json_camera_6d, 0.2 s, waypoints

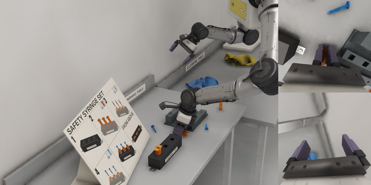R 215 -201 1987, -63 73 27, -67 -68 29, 94. L 164 160 1545, -29 82 49, 25 -43 87, 15. Base. Camera 837, -5 -90 -43
{"right": {"position": [0.215, -0.201, 1.987], "rotation": [-0.400, -0.003, -0.916, -0.669, -0.682, 0.294], "gripper": 0.094}, "left": {"position": [0.164, 0.160, 1.545], "rotation": [-0.926, -0.369, 0.080, 0.246, -0.428, 0.869], "gripper": 0.015}, "base": [0.000, 0.000, 0.000]}

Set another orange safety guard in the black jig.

{"right": {"position": [0.215, -0.201, 1.987], "rotation": [-0.400, -0.003, -0.916, -0.669, -0.682, 0.294], "gripper": 0.094}, "left": {"position": [0.168, 0.147, 1.531], "rotation": [-0.928, -0.365, 0.073, 0.238, -0.429, 0.872], "gripper": 0.010}, "base": [0.000, 0.000, 0.000]}
